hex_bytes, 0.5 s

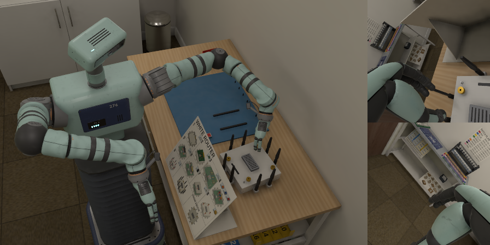R -85 1056 577, 0 100 0, 38 0 -93, 81, tips 13 -10 103, 18 89 104, 3 90 105. L 343 1187 947, 9 100 -3, 27 1 96, 33, tips 12 -17 104, 18 -62 106, 3 -62 105. Base. Camera 1405, 2 74 67, 100 -2 0

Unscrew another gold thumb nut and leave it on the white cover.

8008008008008008000008008008008008008008008008007A2C9F6C586B7E6BF797B800800800800800800800800800800800800
